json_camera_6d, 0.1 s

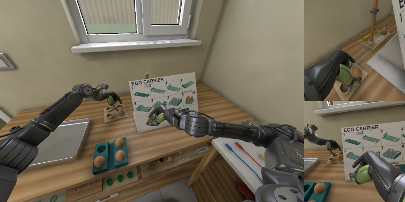R -6 88 502, -71 48 52, -2 -75 67, 9, tips 15 29 124, 15 64 125, 6 43 74, -10 41 66, -21 39 60. L -212 30 658, 43 74 51, -10 61 -79, 35, tips 15 -12 125, 15 -82 126, 7 -43 74, -10 -40 66, -21 -39 59. Base. Camera 519, 0 -79 -61
{"right": {"position": [-0.006, 0.088, 0.502], "rotation": [-0.705, -0.463, -0.537, -0.017, -0.746, 0.666], "gripper": 0.009, "thumb": [0.015, 0.029, 0.124], "index": [0.015, 0.064, 0.125], "middle": [0.006, 0.043, 0.074], "ring": [-0.010, 0.041, 0.066], "little": [-0.021, 0.039, 0.060]}, "left": {"position": [-0.212, 0.030, 0.658], "rotation": [0.896, -0.291, -0.336, -0.100, 0.606, -0.789], "gripper": 0.035, "thumb": [0.015, -0.012, 0.125], "index": [0.015, -0.082, 0.126], "middle": [0.007, -0.043, 0.074], "ring": [-0.010, -0.040, 0.066], "little": [-0.021, -0.039, 0.059]}, "base": [0.000, 0.000, 0.000]}

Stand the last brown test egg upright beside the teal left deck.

{"right": {"position": [-0.006, 0.088, 0.502], "rotation": [-0.705, -0.463, -0.538, -0.018, -0.746, 0.665], "gripper": 0.010, "thumb": [0.014, 0.029, 0.125], "index": [0.015, 0.064, 0.125], "middle": [0.006, 0.043, 0.075], "ring": [-0.010, 0.041, 0.067], "little": [-0.021, 0.039, 0.060]}, "left": {"position": [-0.215, 0.029, 0.669], "rotation": [0.901, -0.288, -0.324, -0.088, 0.611, -0.787], "gripper": 0.036, "thumb": [0.015, -0.012, 0.125], "index": [0.015, -0.082, 0.126], "middle": [0.007, -0.043, 0.075], "ring": [-0.010, -0.040, 0.065], "little": [-0.021, -0.039, 0.059]}, "base": [0.000, 0.000, 0.000]}
